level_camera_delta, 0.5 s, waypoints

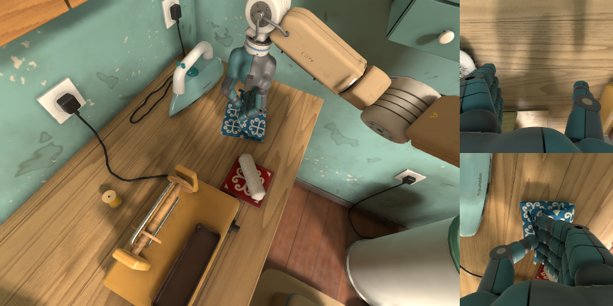R 67 471 457, -8 100 0, 98 8 -18, 0, tips 0 -9 177, 43 11 183, 14 11 183, -14 11 183, -43 11 183. L -335 480 -185, -2 100 1, 45 0 89, 156, tips 0 97 180, 43 -93 183, 14 -93 183, -14 -93 183, -43 -93 183. Camera 558, 6 86 51, 100 -7 0

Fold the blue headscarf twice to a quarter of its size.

R495510502500500500500t500501500i500498499m500498499r500498499l500498499 L500500500
